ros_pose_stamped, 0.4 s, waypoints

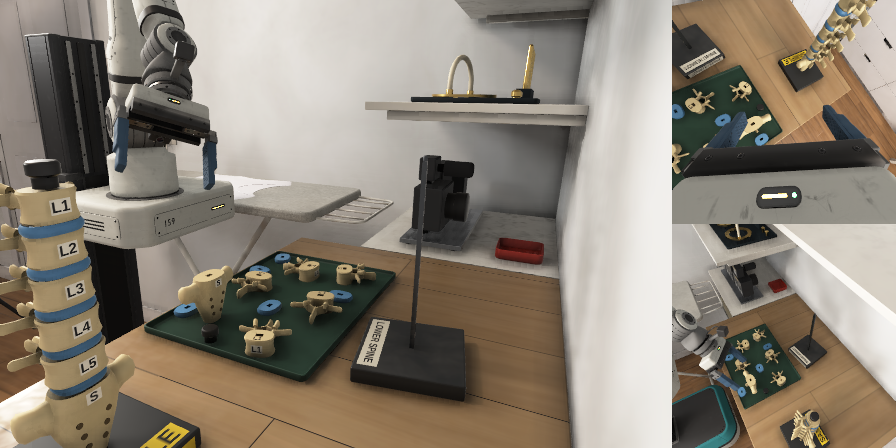R 403 -251 1063, 42 -51 -75, -47 -83 30, 110. Camera 875 -694 1163, -41 87 -28, 90 43 1
pose: {position: {x: 0.4029, y: -0.2514, z: 1.0628}, orientation: {x: 0.917, y: -0.192, z: 0.274, w: 0.219}}
gripper: {position: 0.1100}

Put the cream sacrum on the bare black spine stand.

pose: {position: {x: 0.4165, y: -0.2421, z: 1.0427}, orientation: {x: 0.956, y: 0.020, z: 0.263, w: 0.131}}
